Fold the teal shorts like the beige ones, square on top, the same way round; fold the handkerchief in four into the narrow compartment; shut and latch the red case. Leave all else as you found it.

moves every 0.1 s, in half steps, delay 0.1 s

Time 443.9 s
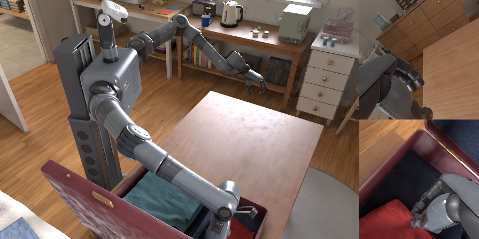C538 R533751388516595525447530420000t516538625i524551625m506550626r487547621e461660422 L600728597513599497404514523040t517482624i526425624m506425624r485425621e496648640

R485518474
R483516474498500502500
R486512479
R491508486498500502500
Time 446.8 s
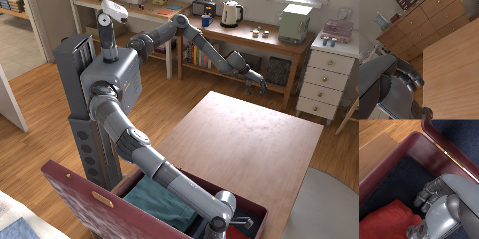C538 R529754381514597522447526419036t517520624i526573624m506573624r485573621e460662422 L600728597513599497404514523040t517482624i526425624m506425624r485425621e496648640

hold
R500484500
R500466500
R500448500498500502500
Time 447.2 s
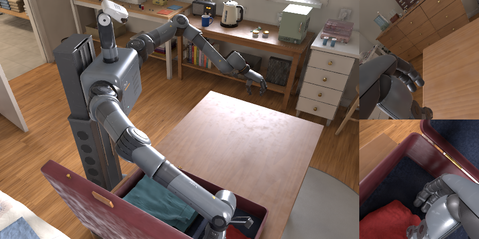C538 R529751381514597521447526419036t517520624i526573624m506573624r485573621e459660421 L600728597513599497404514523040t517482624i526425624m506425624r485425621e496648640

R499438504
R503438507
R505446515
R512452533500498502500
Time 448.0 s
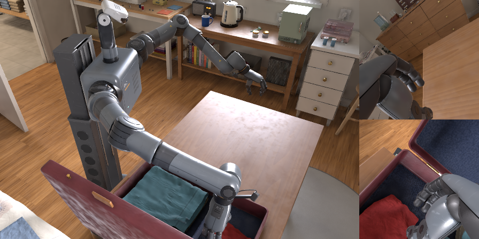C538 R533729393513597520447524419036t517520624i526573624m506573624r485573621e457647422 L600728597513599497404514523040t517482624i526425624m506425624r485425621e496648640

R514478560502498500500
R512482562
R512484564502498498500
R509486565502496498500
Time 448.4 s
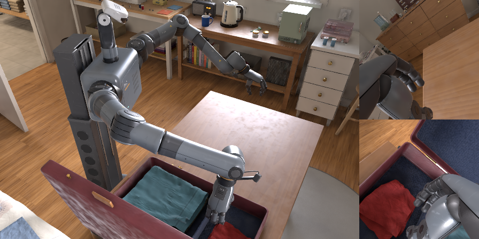C538 R536725407513597521448525418036t517520624i526573624m506573624r485573621e458643424 L600728597513599497404514523040t517482624i526425624m506425624r485425621e496648640

R507488565
R505494554
R504498540500498500500
R502498521
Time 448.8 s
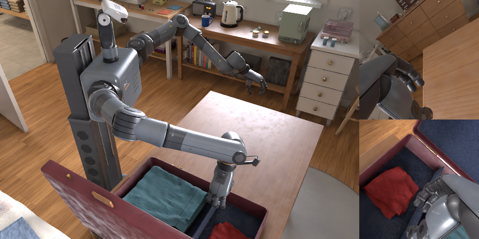C538 R538723419514597521449525418036t517520624i526573624m506573624r485573621e460642425 L600728597513599497404514523040t517482624i526425624m506425624r485425621e496648640

hold
R498500500502500500500
hold
R502500502
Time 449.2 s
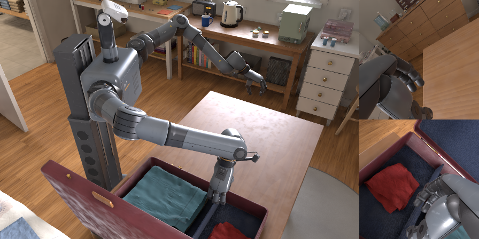C538 R538723421513597522450526417036t517520624i526573624m506573624r485573621e460642425 L600728597513599497404514523040t517482624i526425624m506425624r485425621e496648640

R503496515498498500500
R506492532496494501500
R508488553495490503500
R510486569495488503500
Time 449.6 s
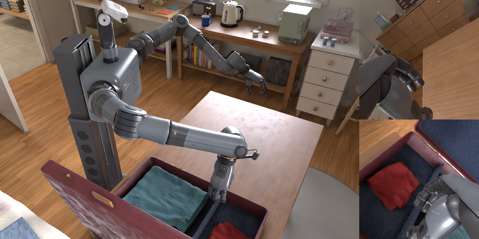C538 R538722424513597521451525416036t517520624i526573624m506573624r485573621e461641426 L600728597513599497404514523040t517482624i526425624m506425624r485425621e496648640

R511484576493488503500
R512484574493488505500e531484531
R509488559495492505500
R508492542496494501500
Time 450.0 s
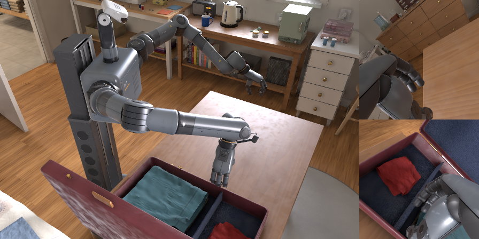C538 R541719441508598517459519411036t517520624i526573624m506573624r485573621e468638432 L600728597513599497404514523040t517482624i526425624m506425624r485425621e496648640

R504496521498496500500
hold
hold
hold
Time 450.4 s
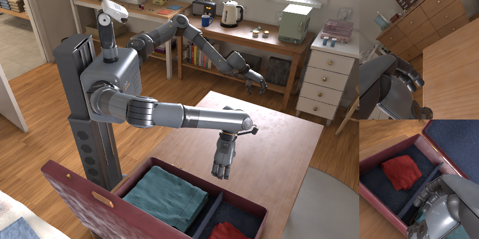C538 R542718445507599516461517409036t517520624i526573624m506573624r485573621e469638433 L600728597513599497404514523040t517482624i526425624m506425624r485425621e496648640

R497496514498496502500t500497500i500503500m500503500r500503500
R494492529496490501500t500492500i501509500m500509500r499509500
R490486547491482502500t500486500i501513500m500514500r499514500
R486484558489478502500t500484500i501516500m500516500r499516500
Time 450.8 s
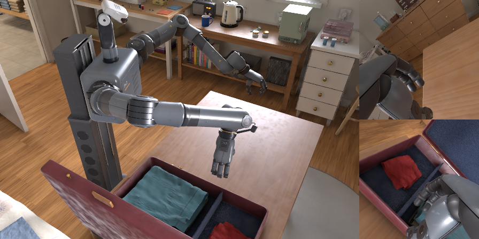C538 R541717449506599514466515407047t517515624i526579624m506579624r485579621e470636435 L600728597513599497404514523040t517482624i526425624m506425624r485425621e496648640

R487482567489478502500
R487482565489478504500
R487482565489476504500
R485484562489478502500
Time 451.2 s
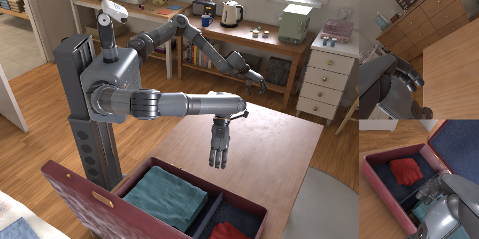C538 R538713463502600506482506402074t516502624i528592624m506592624r483592621e473632440 L600728597513599497404514523040t517482624i526425624m506425624r485425621e496648640

R488486551491482502500
R492490537493488503500e510486522
R496494518498494502500e505490515
R499500504500498500500
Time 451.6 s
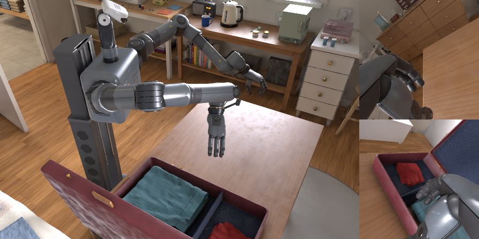C538 R536710473500600500494500400075t516501624i528592624m506592624r483592621e476630445 L600728597513599497404514523040t517482624i526425624m506425624r485425621e496649640

R500500500
hold
hold
B494500494
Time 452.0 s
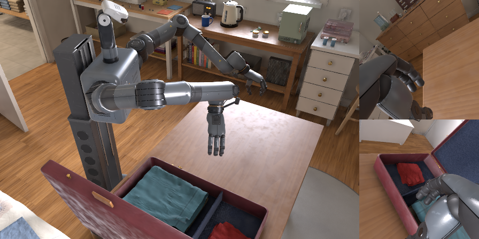C538 R536710473500600500494500400075t516501624i528592624m506592624r483592621e475629445 L600728597513599497404514523040t517482624i526425624m506425624r485425621e496649640

B484500484
B472501471
R491494496 L493492496 B461501459
L493490494 B452502451
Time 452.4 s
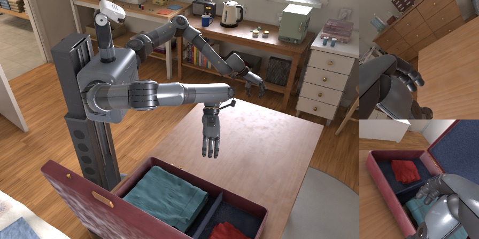C538 R524711468499600500488500401075t516501624i528592624m506592624r483592621e457629443 L596729588512599496405513528040t517482624i526425624m506425624r485425621e493649636

R492498498 L495494497 B445503444
B440504439
B436504437
R498498502 B434504436
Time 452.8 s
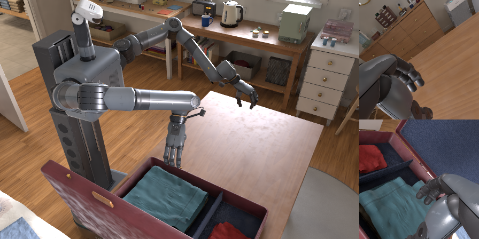C538 R485711456500600500471500404075t516501624i528592624m506592624r483592621e413629444 L577728561512599494412513545040t517482624i526425624m506425624r485425621e484649627

L498498502 B435504437
B438504439
B444503445
B451503453
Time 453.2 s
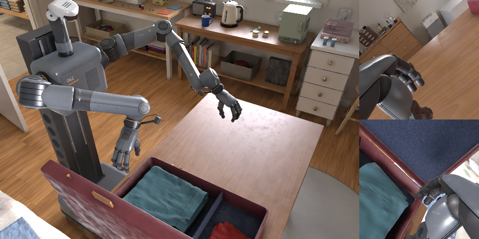C538 R445710452500600500455500411075t516501624i528592624m506592624r483592621e378629450 L553727539511599492420514559040t517482624i526425624m506425624r485425621e475649621

B459502461
L504502501 B468501470
R504500499 L504502503 B480501482
R506502499 B491501492
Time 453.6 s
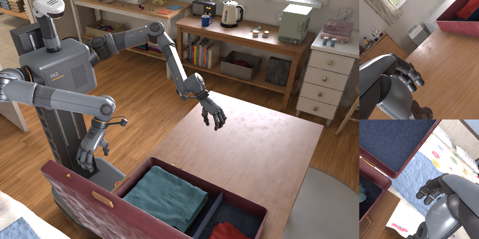C538 R413710454500600500444500417075t516501624i528592624m506592624r483593621e347629461 L532727526510599490429514569040t517482624i526425624m506425624r485425621e466649617

R508504500 L506506501
L506506499
hold
hold
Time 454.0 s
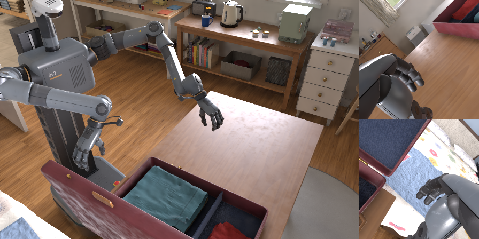C538 R414711454500600500443500418075t516501624i528592624m506592624r483593621e347630461 L533728527509599490429513569040t517482624i526425624m506425624r485425621e465649618

hold
hold
hold
hold
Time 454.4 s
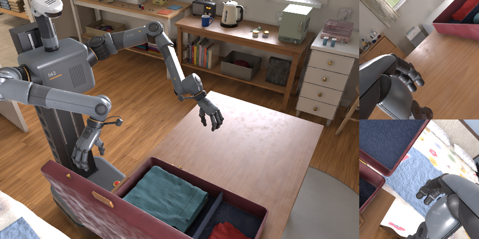C538 R413710454500600500443500418075t516501624i528592624m506592624r483593621e346629461 L532728526510599490430514570040t517482624i526425624m506425624r485425621e466649618

hold
R493490493499498494500t500498500i500502500m500502500r500502500 L495500497495500503500t500498500i500502500m500502500r500502500 B500500500
R487482481496498489500t500492500i501507500m500508500r499507500 L491504492490500508500t500495499i500501500m500501500
R481470472493496482500 L488508487485498513500t500491499i500503500m500501500
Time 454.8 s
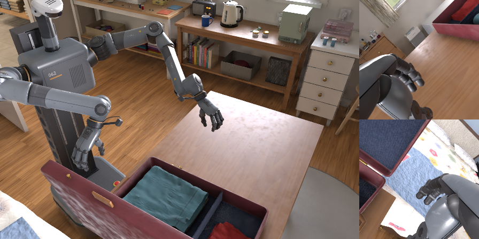C538 R412709453503600499444501417077t516500624i528594624m506594624r483594621e343628461 L531728525508599488429514569039t517481624i526426624m506426624r485426621e466649618

R477464463492494478500 L485510483480498516500t500499500i500500501
R475460460493494476500r500502500 L483512482478500518500i500501500m500501500
R475460460493496474500 L483512482478500520500
R475460460493496474500 L483514482478500520500t500502500
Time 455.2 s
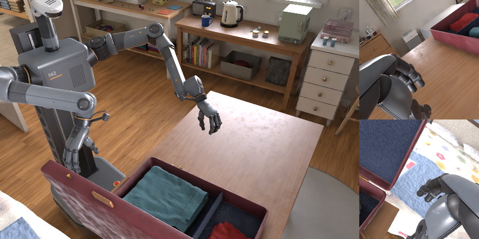C538 R408701445519598495448506415090t516493624i528599624m506600624r483600621e326626459 L528730521495596474427515567035t517478623i526427625m506427624r485427621e466651617

R476462458493494476500 L483514482478500520500e502490478
R476462458493494476500 L483514482478498518500e502472460
R475460460493494476500 L486510481478498518500e502478458
R475462460493496476500 L485510483478498518500
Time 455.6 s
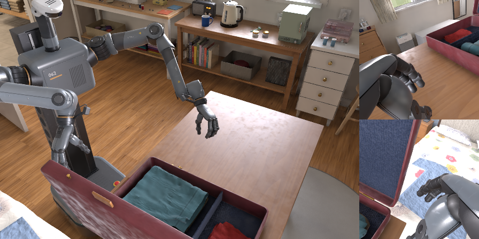C538 R403692436538592491453510412090t516493624i528599624m506600624r483600621e308627460 L524733517482589457424515563036t517479623i526428624m506427624r485427621e467647610

R477462461493496476500 L481516484480500520500
R477460461493494476500 L485514485478500520500e506528493
R478462459493494474500 L485514483478500518500
R476462458493496474500 L483516482478498518500
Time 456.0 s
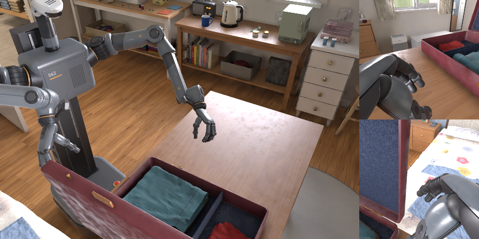C538 R399684427554583488459513410090t516493624i528599624m506600624r483600621e293631463 L520735513470577444422514561036t517479623i526427624m506427624r485427621e468652608

R476462458493496476500 L482514480478498520500
R476462458493494476500 L481516482478498520500
R477464461493494474500 L483516482478498518500
R477464461493496474500 L484514480478498518500
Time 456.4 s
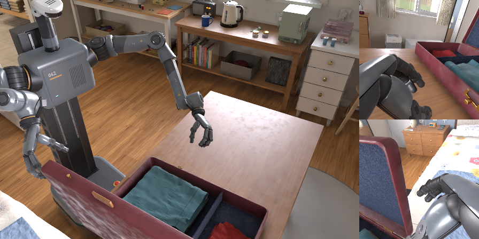C538 R394675418569571486466515407090t516493624i528599624m506600624r483600621e281637468 L516738508460562432419512558036t517479623i526427624m506427624r485427621e468659606

R478462459493496476500 L484514480478498520500
R478462457493494476500 L484516480478500520500
R477464461493494476500 L483516482478500518500
R482470468494496478500 L485512485481498514500
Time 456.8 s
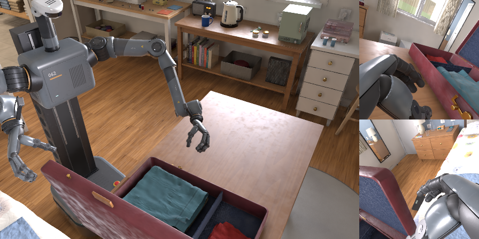C538 R389666409582556486473516405090t516493624i528599624m506600624r483600621e274641472 L512741504453544423418510556036t517479623i526427624m506427624r485427621e468668602

R486478477495498485500 L490508490488498510500
R492490488 L495504495495500505500
R498498498498500498500 L498502500498500502500e500498492
R502500500 Le501498494
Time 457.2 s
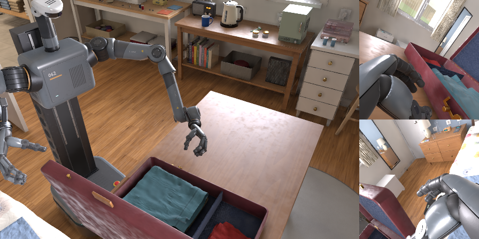C538 R387662405587548486476515404090t516493624i528599624m506600624r483600621e272642474 L510742501451534420417509555036t517479623i526427624m506427624r485427621e468671600

R500500500
R500500500t501503500i500495500m500497500r500497500
R511500496t501508500i499493500m500491500r501492500
R524502493t500511500i499494500m500488500r501489500
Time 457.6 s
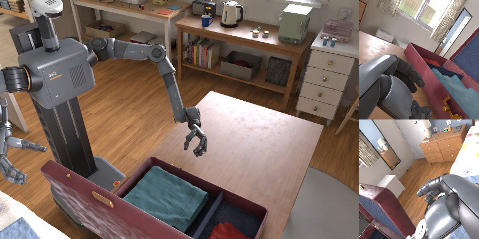C538 R387662405587548486476515404085t517495624i528596624m506598624r483598621e272641473 L510742502451534420417509555036t517479623i526427624m506427624r485427621e468671600

R538504485t500505499i499493500m500495500r500495500
R547504479t500504499m500496500r500496500
R550502475t500502500
R548502475t500508501i500495501m500496500e548474475
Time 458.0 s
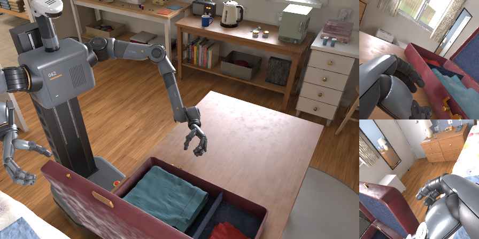C538 R396663401587548486476515404068t517504623i527588624m506589624r484590621e281637468 L510742502451534420417509555036t517479623i526427624m506427624r485427621e468671600

R546500473t500501500i500500501m500499500
R544498472498500500500t500499500i500501500 L500500500
R535502477m500501500
R526500483
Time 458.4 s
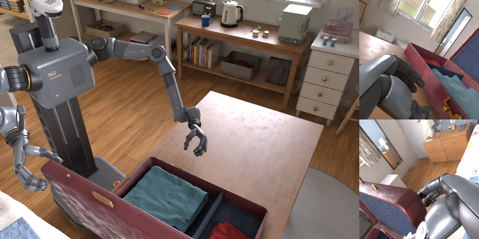C538 R406663395587548486476515404065t517506624i527587625m506587624r484589621e291633463 L510742502451534420417509555036t517479623i526427624m506427624r485427621e468671600

R512500492
R502498498
hold
hold
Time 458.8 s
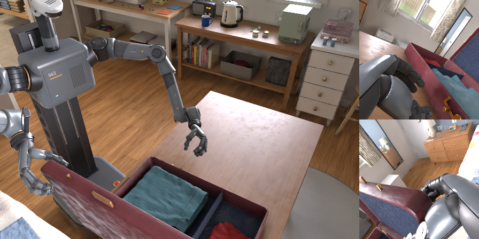C538 R408663393587548486476515404066t517506624i527588625m506588624r484589621e293633462 L510742502451534420417509555036t517479623i526427624m506427624r485427621e468671600

R503498507498500502500
R507496514495500503500
R516494524493500505500
R518492530493500505500
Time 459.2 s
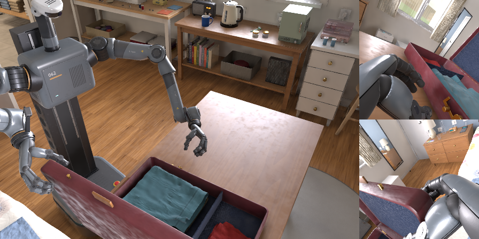C538 R409663395586549484476512404066t517506624i527588625m506588624r484589621e294632462 L510742501451534420417509555036t517479623i526427624m506427624r485427621e468671600

R521492535491500504500
R523494537491500506500i500497500
R525494538491498506500i500496500
R523494537491498506500i500495501
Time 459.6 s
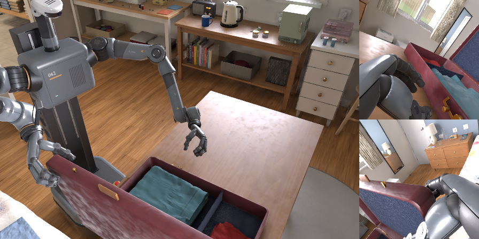C538 R413662401584551481475505403067t517505624i528591624m506588624r484589621e296631462 L510742501451534420417509555036t517479623i526427624m506427624r485427621e468671600

R523496537491500506500
R523500537493500507500i499495501e522484500
R523502535493498507500e520484502
R523502537491498506500i500495500
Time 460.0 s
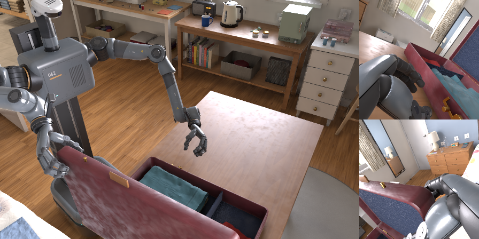C538 R418661409581554477475497403067t517505624i527589625m506588624r484589621e300628462 L510742501451534420417509555036t517479623i526427624m506427624r485427621e468671600

R523502535491500506500
R523504535493500507500i500495500
R521504535493500507500
R521506535491498506500
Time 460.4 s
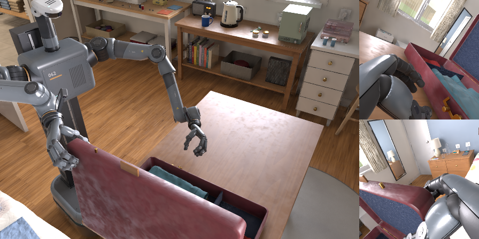C538 R422661416579556474475490404066t517505624i527587625m506588624r484589621e305626461 L510742502451534420417509555036t517479623i526427624m506427624r485427621e468671600

R521506535491498506500
R520508535493500505500i500497500
R520508533493500505500i500498500
R520508531491500506500
